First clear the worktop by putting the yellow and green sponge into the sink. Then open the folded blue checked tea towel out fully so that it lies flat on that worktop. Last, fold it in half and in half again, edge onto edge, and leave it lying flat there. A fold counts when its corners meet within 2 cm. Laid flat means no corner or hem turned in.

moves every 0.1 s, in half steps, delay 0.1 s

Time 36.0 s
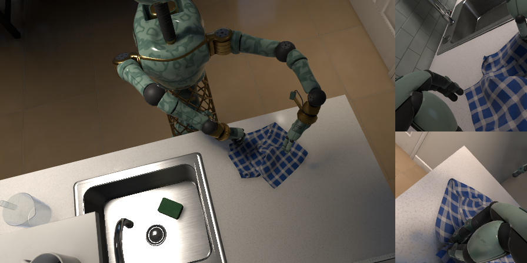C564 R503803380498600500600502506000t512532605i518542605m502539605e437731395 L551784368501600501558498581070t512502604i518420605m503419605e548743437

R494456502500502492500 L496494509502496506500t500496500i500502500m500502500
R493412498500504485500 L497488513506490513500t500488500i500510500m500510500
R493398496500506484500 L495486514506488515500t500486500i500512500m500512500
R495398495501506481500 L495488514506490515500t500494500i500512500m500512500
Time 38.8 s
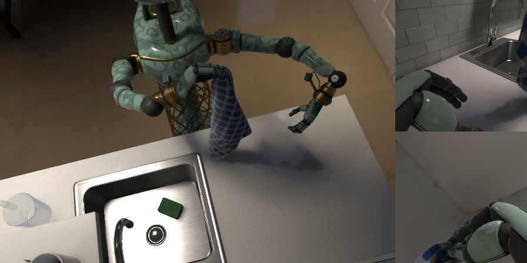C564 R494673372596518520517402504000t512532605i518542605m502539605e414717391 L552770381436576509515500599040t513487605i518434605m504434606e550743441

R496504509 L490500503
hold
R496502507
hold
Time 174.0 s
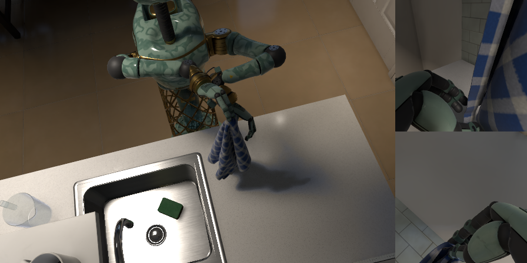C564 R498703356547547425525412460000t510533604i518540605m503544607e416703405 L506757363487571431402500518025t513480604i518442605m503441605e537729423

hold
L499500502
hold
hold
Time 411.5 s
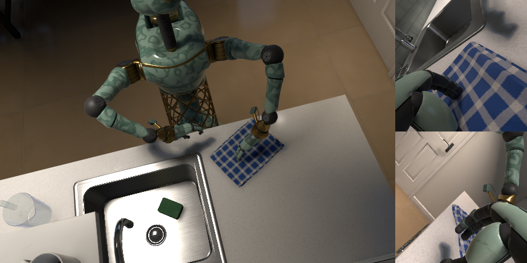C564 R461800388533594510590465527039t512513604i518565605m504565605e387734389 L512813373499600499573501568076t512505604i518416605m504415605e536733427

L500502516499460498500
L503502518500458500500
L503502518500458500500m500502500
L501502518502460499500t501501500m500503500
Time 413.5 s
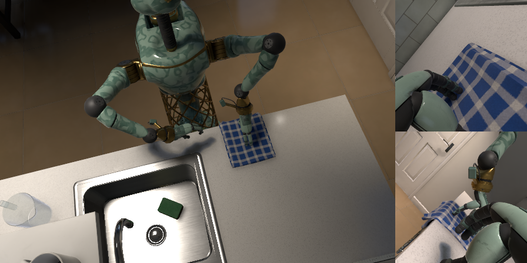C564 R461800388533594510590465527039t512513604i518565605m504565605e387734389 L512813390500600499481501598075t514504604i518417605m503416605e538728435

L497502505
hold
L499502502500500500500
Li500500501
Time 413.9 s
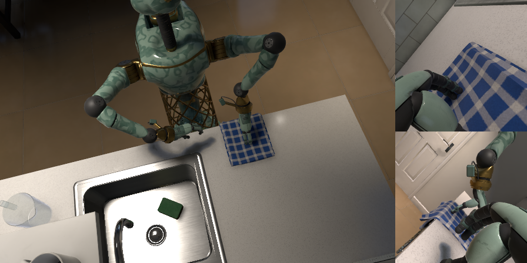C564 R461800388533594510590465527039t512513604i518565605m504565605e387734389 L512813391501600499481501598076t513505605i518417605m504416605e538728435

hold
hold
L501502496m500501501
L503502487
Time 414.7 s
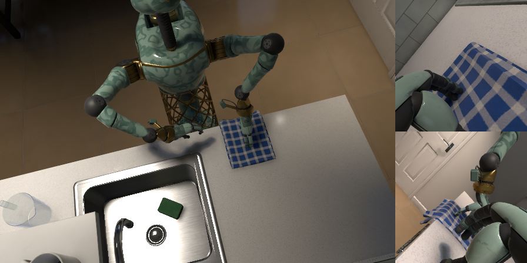C564 R461800388533594510590465527039t512513604i518565605m504565605e387734389 L513813387501600499480501598076t513506604i518417606m504418606e537728433

Lt500498500i500499500
Lm500498499
Lm500498500
Lm500498500
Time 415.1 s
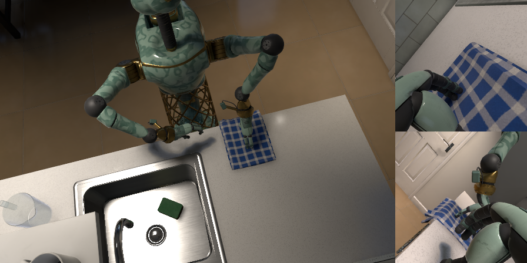C564 R461800388533594510590465527039t512513604i518565605m504565605e387734389 L513813387501600499481501598076t513505604i518416605m504417605e537728433

hold
Lt500498501
L501494502
L501484502t500493501i500505500m500504500e497490511
L505464503t500495500i500506500e490472525
L512446507t500493500i500509500m500508500e485456543
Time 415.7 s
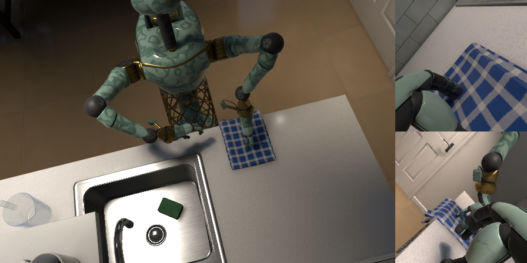C564 R461800387533594510590465527039t512513604i518565605m504565605e387734389 L513812386501600499481501598073t513503605i518417605m503417605e536727434

L522446519492510502500t500491499i500512500m500512500e502470570
L529458530484522502500t500490499i500512500m500512500e519490586
L525476524482520503500t500491500i500505500m500507500e502488555
L517490518488514501500t500496500i500503500m500505500e479476514
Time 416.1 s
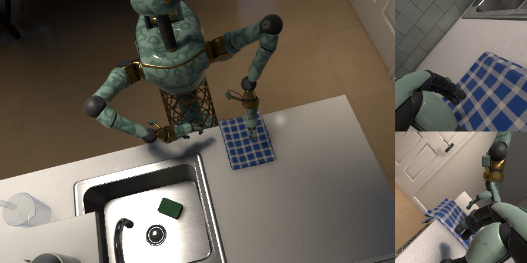C564 R461800388533594510590465527039t512513604i518565605m504565605e387734389 L517801390499600493489507599049t513492604i518431605m504429605e537720450

L514498513492510500500t500497500i500503500m500502500e469470492
L510498514492512500500t501484498i500512499m500506499e467472486
L510498516492512500500t500495500i500504500m500502500e473478484
L509496518492512502500t500502500i500498500m499500500e480486487
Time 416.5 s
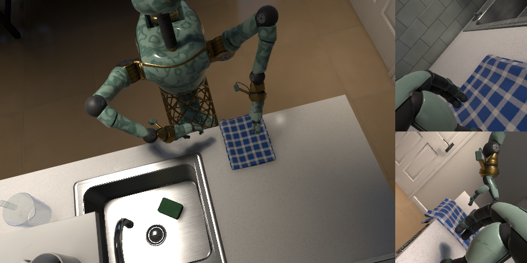C564 R461800388533594510590465527039t512513604i518565605m504565605e387734389 L521800393497599485498515599036t513485604i518437605m504434605e532715452

L507496519492514502500m500498500e492494494
L511496518490514503500i500496500m500499500e502502499
L521496525484522502500e509508504
L530494535478530504500t500501500e518514506
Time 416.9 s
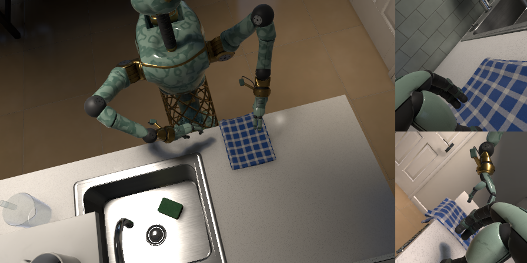C564 R461800388533594510590465527039t512513604i518565605m504565605e387734389 L524799396493597479507522597038t513486604i518435605m503434605e529713451

L534492543474536505500e524520496
L540492549472542505500e530530482
L545494554469548506500e541546475
L546496556467550507500e549562475
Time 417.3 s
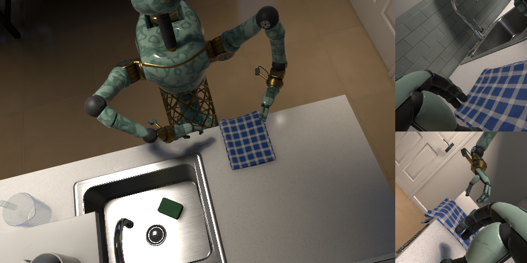C564 R461800388533594510590465527039t512513604i518565605m504565605e387734389 L532797404482591463531541586039t513487604i518434605m503434605e534717451

L543502553467548507500e551574480
L537516544467546507500e554586500
L528532534467544507500
L519548524470538504500
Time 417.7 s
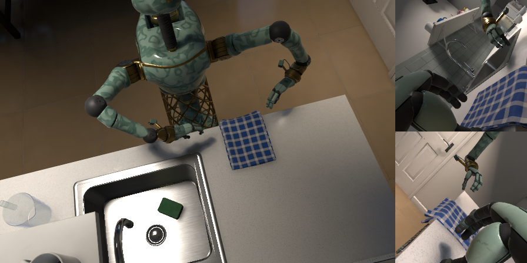C564 R461800388533594510590465527039t512513604i518565605m504565605e387734389 L542798415461579452555562557039t513487604i518434605m503434605e545733448

L510554516476530502500
L505542509484520502500
L503528505490512501500e506558515
Re506502498 L501520504491510498500e502546499
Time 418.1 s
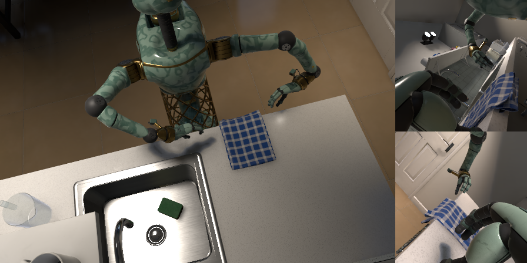C564 R461800388533594510590466527039t512513604i518565605m504565605e386734389 L544808419446568450562572530039t513487604i518434605m503434605e552754456

L502518506491510498500
L502518506492510500500
L497514503494506502500
L492508502
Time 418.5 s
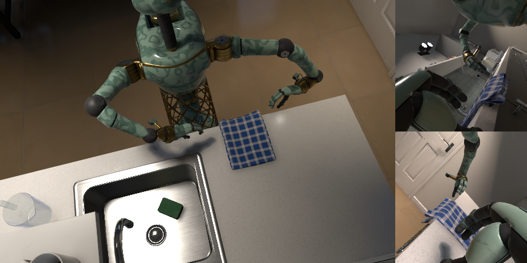C564 R461800388533594510590465527039t512513604i518565605m504565605e386734389 L546813420442565451565573520039t513487604i518434605m503434605e552763453

L494500502
L494498502500500500500
hold
hold
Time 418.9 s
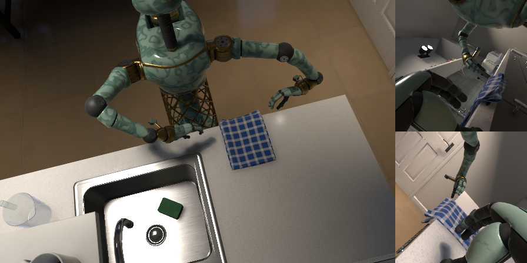C564 R461800388533594510590465527039t512513604i518565605m504565605e386734390 L546814420441564450564574519039t513487604i518434605m503434605e551765452

hold
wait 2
L494496502
hold
L494496502
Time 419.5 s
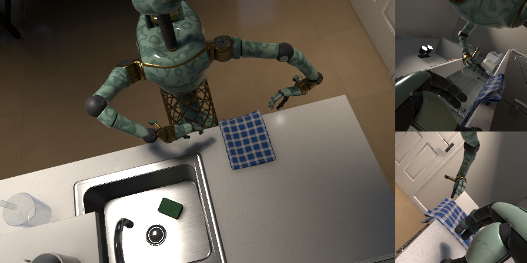C564 R461800388533594510590465527039t512513604i518565605m504565605e386734389 L545814420441564450564574519039t513487604i518434605m503434605e551764452

hold
hold
hold
Re520488499
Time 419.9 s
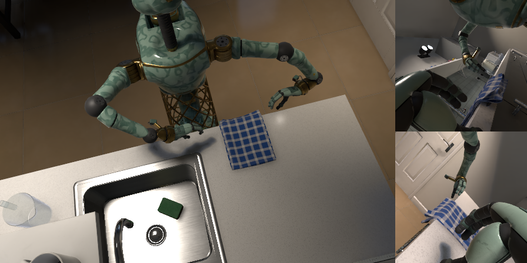C564 R461800388533594510590465527039t512513604i518565605m504565605e386734389 L545814420441564450564574519039t513487604i518434605m503434605e552764452

Re532476502
Re536474505
Re539476506
R501500502t500498500i500502500m500502500e543476507
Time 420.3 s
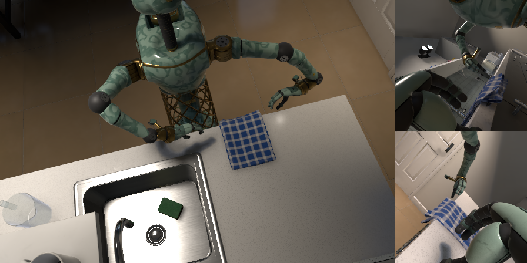C564 R461800388533594510590465527039t512513604i518565605m504565605e391730390 L545814420441564450564574519039t513487604i518434605m503434605e551764452

R526490497500518506500t500489500i500511500m500511500e544476509
R560480490502540516500t500485500i500515500m500515500e547474512
R578478490503552520500i500512500
R582482491504554522500
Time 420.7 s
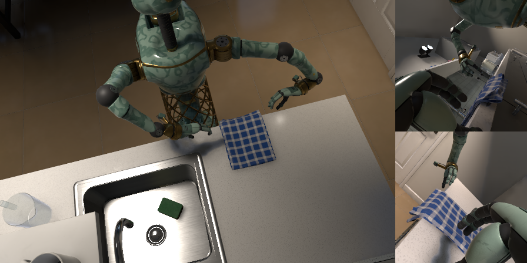C564 R470798386527596505596473508062t512502605i518577605m503577605e400724393 L545814420441564450564574519039t513487604i518434605m503434605e552764452

R584492496504550522500
R587500500503550518500
R589504499502550516500
R594510502502548514500e615524521
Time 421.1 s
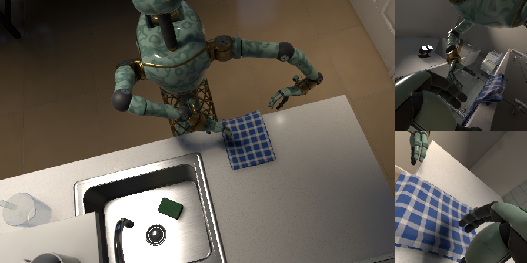C564 R489797384511599500595490470070t512498604i518581605m504581605e411728390 L545814419441564450564574519039t513487604i518434605m503434605e552764452

R585522508501540512500e608536525
R569532509500530508500e588550520
R548540502501518504500e560562507
R529546499e534570495
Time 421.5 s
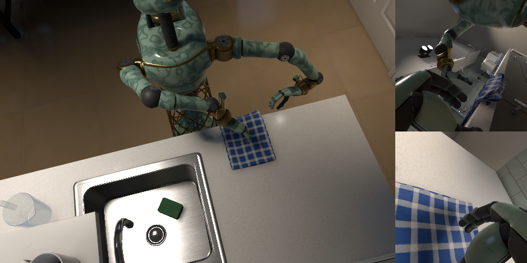C564 R508804385500600500584500446070t512498604i518581605m504581605e435738395 L546814420441564450564574519039t513487604i518434605m503434605e552764452

R510534499e517552493
R500512500
hold
hold
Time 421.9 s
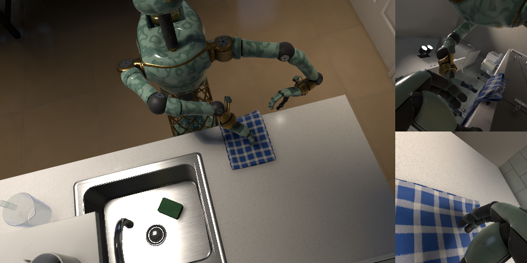C564 R509809385501600500584499445070t512498604i518581605m504581605e436744394 L545814419441564450564574519039t513487604i518434605m503434605e552764452

R497500503
hold
hold
R492502500
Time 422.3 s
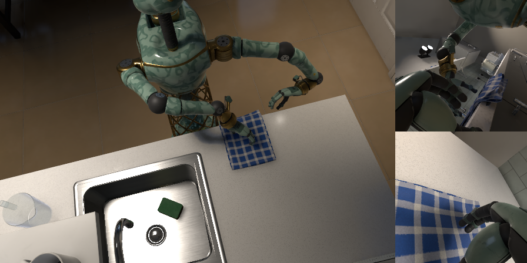C564 R510809385501600500584499445070t512498604i518581605m504581605e437744394 L546814420441564450564574519039t513487604i518434605m503434605e552764452

hold
hold
hold
R497510505498500501500
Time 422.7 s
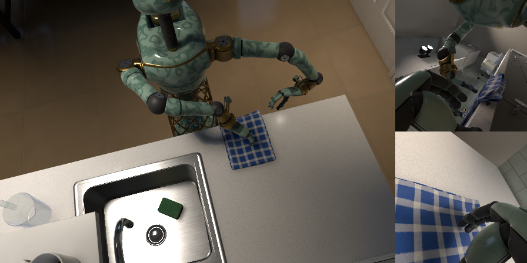C564 R509809385501600500584499445070t512498604i518581605m504581605e436744394 L545814420441564450564574519039t513487604i518434605m503434605e552764452

R498520507498502501500e513522503
R497520505e508528498
R497516503e505528497
R496510501e504514501
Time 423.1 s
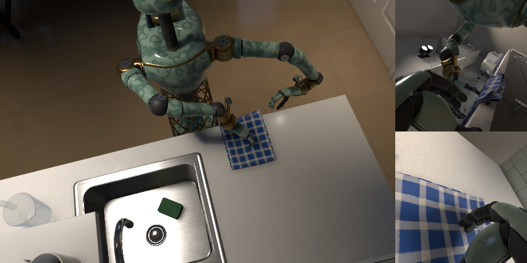C564 R509813385501600499583499445070t512498604i518581605m504581605e437747393 L546814420441564450564574519039t513487604i518434605m503434605e552764452

Re505508503
R497502497
R497502490
R499502488
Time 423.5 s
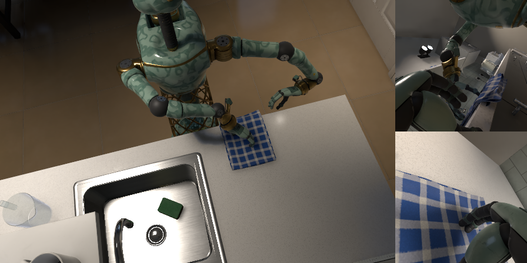C564 R509813385501600499583499445070t512498604i518581605m504581605e437749393 L545814420441564450564574519039t513487604i518434605m503434605e552764452

R499502488t501500500
R499502488
R497502488
R497502495t500501501
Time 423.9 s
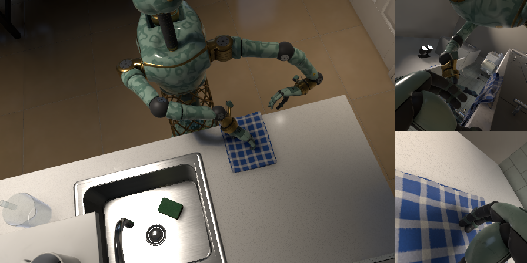C564 R510813381501600499583499445071t513497604i518581605m504580605e437750393 L545814420441564450564574519039t513487604i518434605m503434605e552764452

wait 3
Rt499501500m499501501
Rt499502500
hold
hold
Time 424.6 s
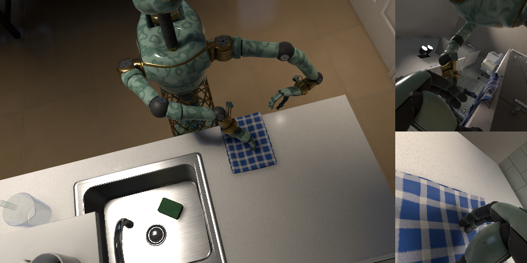C564 R510813381501600499583499445070t513498605i518581605m503580606e437750393 L545814420441564450564574519039t513487604i518434605m503434605e552764452

R497504495t499501500
R499502488
R500502484
R500504484m500501500
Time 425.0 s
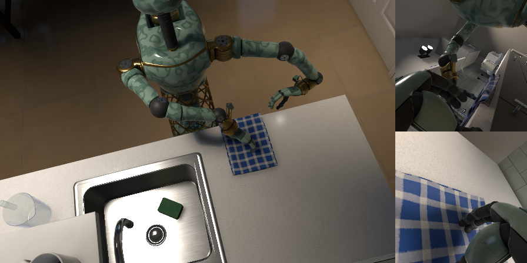C564 R511813378501600499583499445070t513498605i518581605m503580606e437751393 L545814420441564450564574519039t513487604i518434605m503434605e552764452

R498502484
R498502484
R500502484t499501499
R502502483
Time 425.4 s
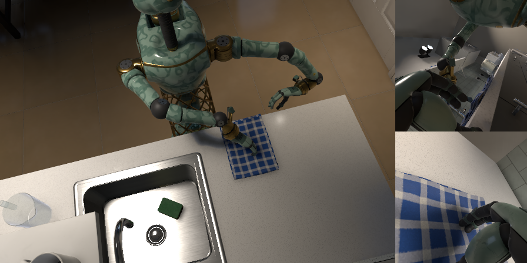C564 R511813375501600499583499445070t512498605i518581605m503581606e437753393 L545814420441564450564574519039t513487604i518434605m503434605e552764452

R501502481
R501502481
R500502484m500501499
R498502486t500500501
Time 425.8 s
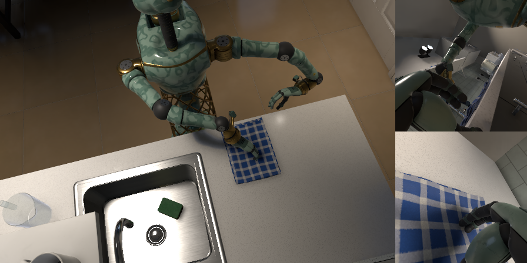C564 R512813370501600499583499445069t512499604i518581605m503581605e439755393 L545814420441564450564574519039t513487604i518434605m503434605e552764452

R497502488t501500501
R496500493t501500501
hold
Rm499500501
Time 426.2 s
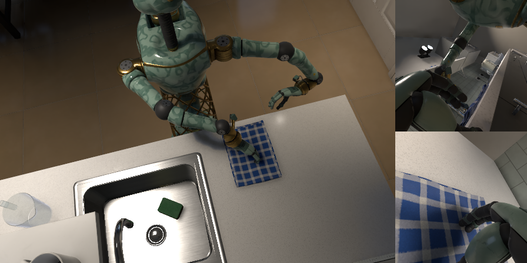C564 R513813367501600500583499444071t513498605i518581605m504581604e440757394 L545814420441564450564574519039t513487604i518434605m503434605e552764452

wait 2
L494486502503500497500
L494478502505500495500e506484530
R495502503 L492478500505500495500e503484536
Rm500501500 L492476500504502493500
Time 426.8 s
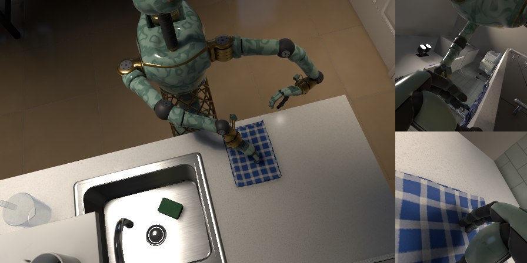C564 R513813367501600499583499445070t513498605i518581605m503581605e440757394 L546812419442566452566573520039t513487604i518434605m503434605e552762456

L490476501504502493500
L488478501
L488476501503500495500
Rt500501499 L490476501505500495500
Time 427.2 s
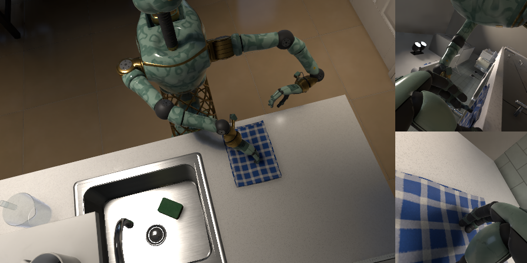C564 R513813368501600499583499445070t513498605i518581605m503581605e440757394 L545808419445570454569569522039t513487604i518434605m503434605e552754459

L480468487510500489500e490438463
Rm501500500 L465462468516502481500e478414440
Rt500501500m501500501 L450470451517502479500e467418430
L442488439514502482500
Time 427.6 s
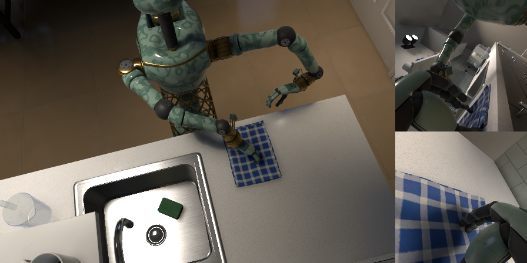C564 R513813368501600499583499444070t513498604i518581605m503581605e440757394 L541802415451578460575561527039t513487604i518434605m503434605e549741451

L441500435512502484500
L442504437513500486500
Rt500501501 L454512450508500492500
L469520469
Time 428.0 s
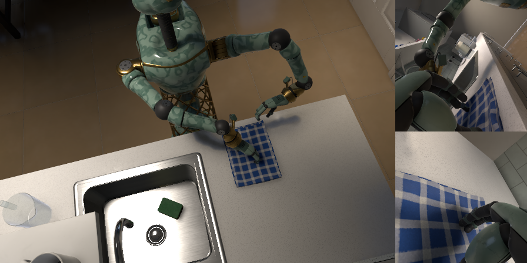C564 R513813367501600499583499444070t513498604i518581605m504581606e440757394 L530801401462587470582547532039t513487604i518434605m503434605e542730439

L484518486
hold
L498500501499500498500
R495502503t499500500m500501500
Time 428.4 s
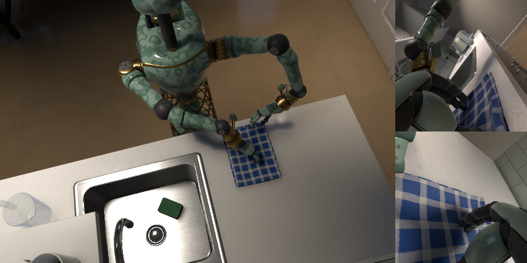C564 R513813367501600499583499444070t513498605i518581605m504580606e440757394 L526805397463588471583546533039t513487604i518434605m503434605e541732436

L496498501500500500500
Rt500501500m499501499
Rt500501500 L498508501
Rt500501500 L500518500
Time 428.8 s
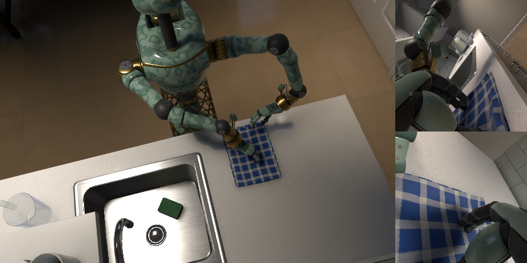C564 R513813367501600499583499444070t512498605i518581605m504580605e440757394 L526805397463588471583545533039t513487604i518434605m503434605e541732436

Rt501500500 L499518502498498501500
Rt501500500 L497514505
Rt501500500 L496510507500500500500
Rt500501500m500501501 L494510508
